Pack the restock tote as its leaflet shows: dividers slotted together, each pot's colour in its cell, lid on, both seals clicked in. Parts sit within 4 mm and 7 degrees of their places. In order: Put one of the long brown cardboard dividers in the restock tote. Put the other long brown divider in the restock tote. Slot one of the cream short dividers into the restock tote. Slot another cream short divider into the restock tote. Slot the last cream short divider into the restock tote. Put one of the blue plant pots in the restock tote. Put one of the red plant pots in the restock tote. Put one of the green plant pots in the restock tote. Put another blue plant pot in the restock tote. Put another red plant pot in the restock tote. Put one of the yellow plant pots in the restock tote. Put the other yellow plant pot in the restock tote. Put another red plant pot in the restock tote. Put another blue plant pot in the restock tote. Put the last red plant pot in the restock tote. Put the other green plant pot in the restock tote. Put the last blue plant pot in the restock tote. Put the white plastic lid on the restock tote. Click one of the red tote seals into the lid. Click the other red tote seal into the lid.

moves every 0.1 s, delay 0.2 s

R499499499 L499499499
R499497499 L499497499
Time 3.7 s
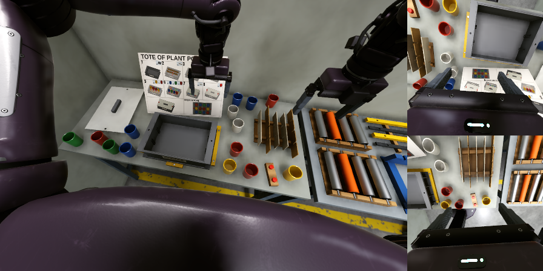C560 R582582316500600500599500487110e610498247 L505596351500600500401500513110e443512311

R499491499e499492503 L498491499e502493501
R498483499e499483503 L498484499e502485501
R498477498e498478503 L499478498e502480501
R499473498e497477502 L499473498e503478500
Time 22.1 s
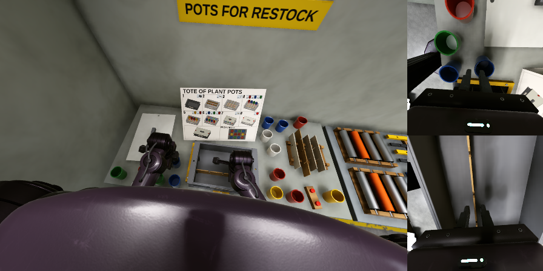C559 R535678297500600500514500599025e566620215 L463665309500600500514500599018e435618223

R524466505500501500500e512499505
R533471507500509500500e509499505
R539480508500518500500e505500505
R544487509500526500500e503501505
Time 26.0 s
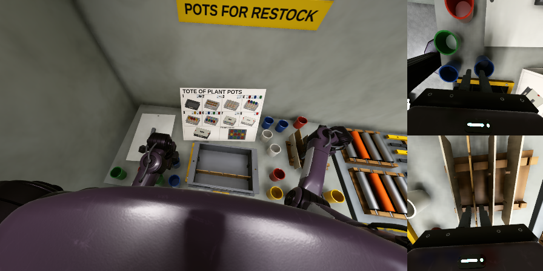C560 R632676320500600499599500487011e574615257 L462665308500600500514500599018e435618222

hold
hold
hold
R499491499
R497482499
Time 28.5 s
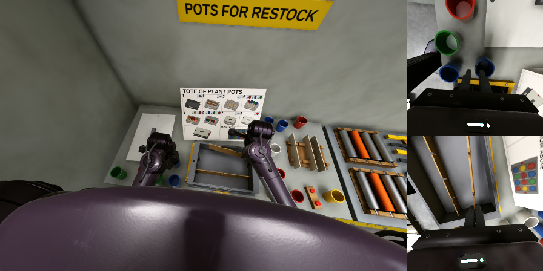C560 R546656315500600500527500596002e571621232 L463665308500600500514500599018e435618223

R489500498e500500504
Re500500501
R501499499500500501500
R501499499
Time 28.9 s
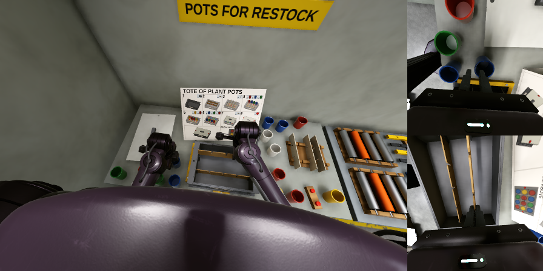C560 R537656314501600500514500599002e569621234 L463665308500600500514500599018e435618222

hold
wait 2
R501500499
hold
hold
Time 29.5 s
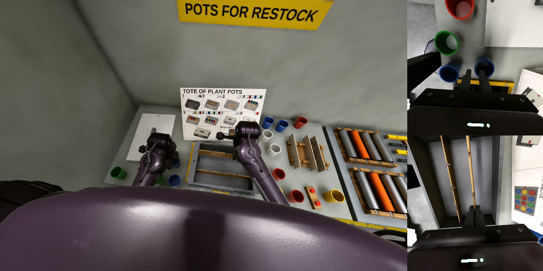C560 R537656314500600500514500599002e568621234 L463665308500600500514500599018e435618222

hold
R499497498500500496500
R498497498500500493500
R499504499
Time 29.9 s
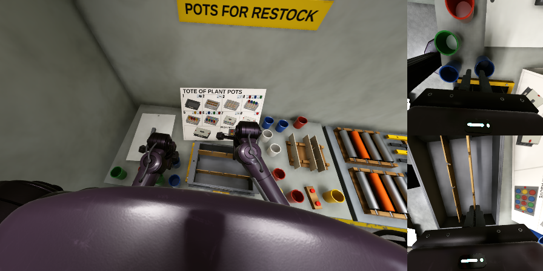C560 R537656314500600500514500599002e568621234 L463665308500600500514500599018e435618222

R499510499499501499500
R497509499
R496505500
R498506500501499502500
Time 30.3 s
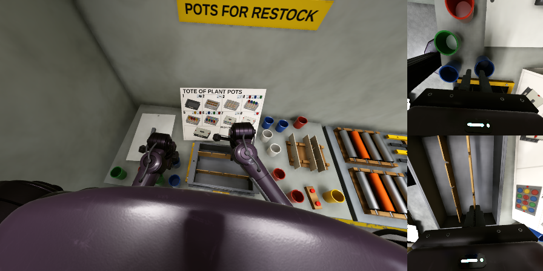C560 R536659314506600499514500599002e571621237 L463665308500600500514500599018e435618222

R500509499501499504500
R502514498501500505500
R503517498501501504500
R502520498
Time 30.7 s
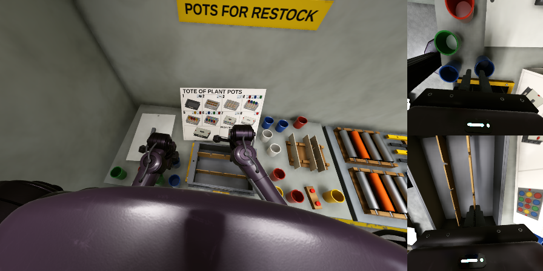C560 R536662314502600500514500599002e568621234 L463665308500600500514500599018e435618222

R500522499
R500523499
R500520499
R501515499
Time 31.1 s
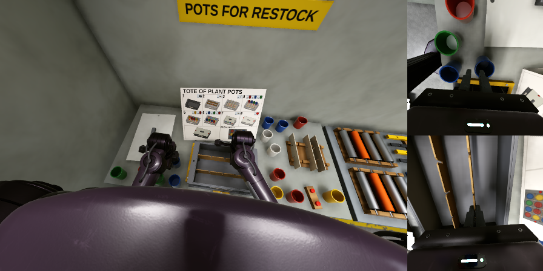C560 R537672314500600500514500599002e563622230 L463665308500600500514500599018e435618223

R500510499
R500505499
hold
hold
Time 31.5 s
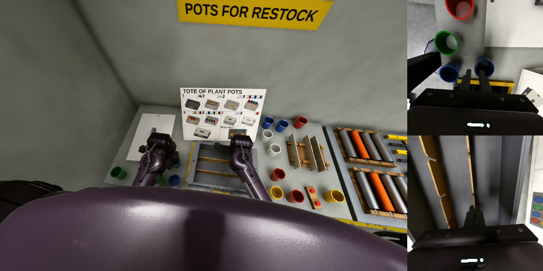C560 R537678314500600500514500599002e560622228 L463665308500600500514499599018e435618223

R500501499500500500523
hold
hold
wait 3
R501494499
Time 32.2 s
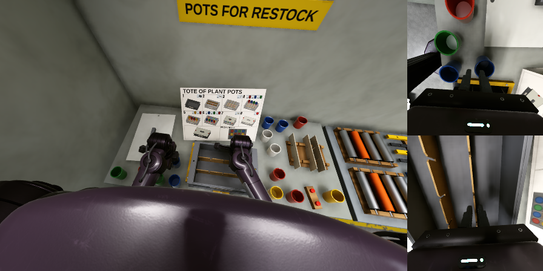C560 R537678314500600500514500599020e560622228 L463665309500600500514500599018e435618223

R502487499
R509477501
R520468503
R529468504500505500500e514499508
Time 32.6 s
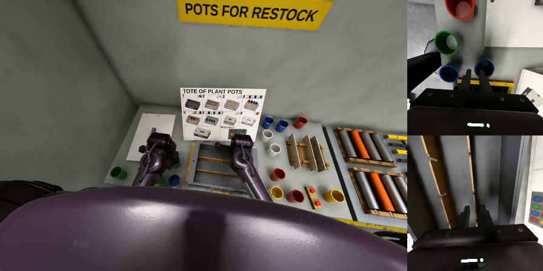C560 R537674314500600500514500599025e562622229 L463665308500600500514499599018e435618223

R535476505500515500500e513499508
R540485506500525500500e510499508
R544490507500531500500e509498509
R548493507500532500500e509498510
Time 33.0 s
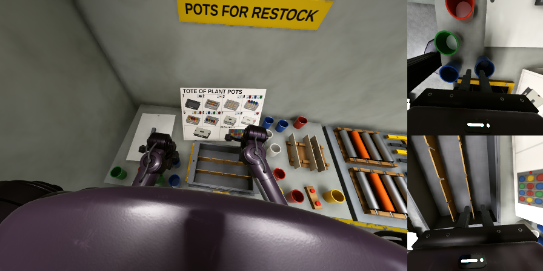C560 R548663316500600501525499597025e566622230 L463665308500600500514500599018e435618223

R551496507500530500500
R552498508500529500500
R552499508499528500500
R552499509500527500500
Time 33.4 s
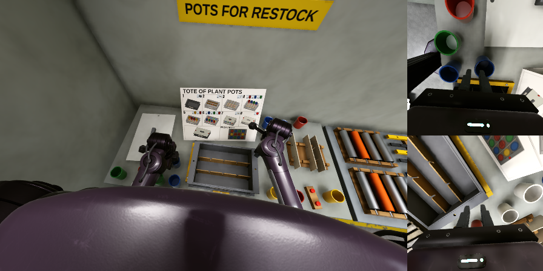C560 R569660320499600501566500575025e570621234 L463665308500600500514500599018e435618222

R552499508500527499500
R552500508500527499500
R553499508500527499500
R552499508500526500500
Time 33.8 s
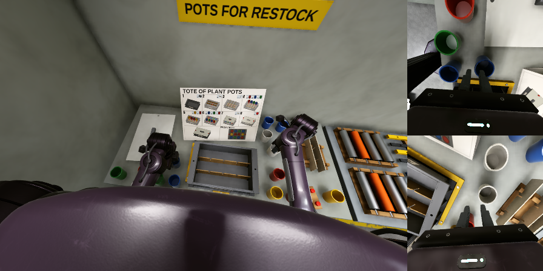C560 R592660324499600500591501541025e572620241 L463665308500600500514500599018e435618222

R550499508500525500500
R541499506500521499500
R529499504500515499500
R516498501500509499500
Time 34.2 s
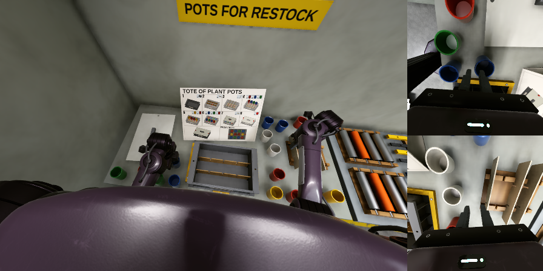C560 R615660328499600500600501502025e577616252 L463665308500600500514499599018e435618222

R505498500
hold
hold
hold
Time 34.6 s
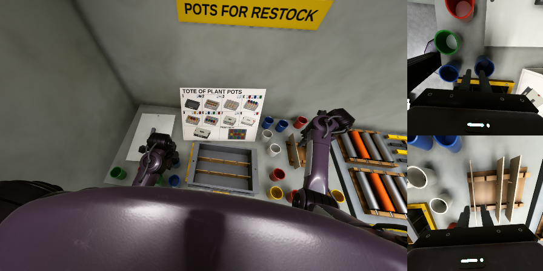C560 R624660329500600500599500487025e579614256 L462665308500600500514499599018e434618222

hold
hold
R498499499
hold
hold
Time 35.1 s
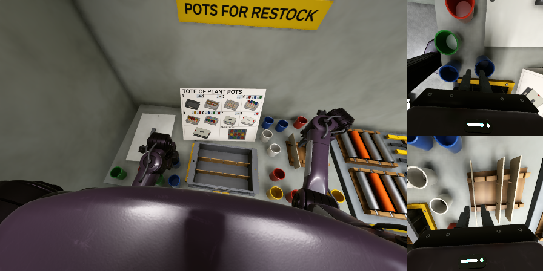C560 R624660329500600500599500487025e579614256 L462665308500600500514500599018e435618222

hold
R499507499
R499517499
R499530499500501500500e485499513
R499538499500501500475
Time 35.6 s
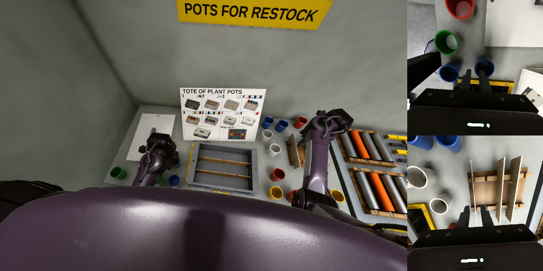C560 R624662329500600500599500487025e578614257 L463665308500600500514500599018e435618222

R498528499
R498512499
R499502499
hold
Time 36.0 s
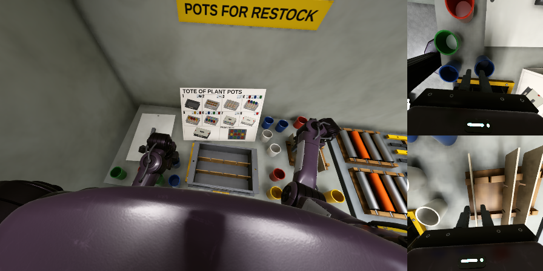C560 R623675329499600500599501486021e572614261 L463665308500600500514500599018e435618222

hold
hold
hold
hold
R499491499
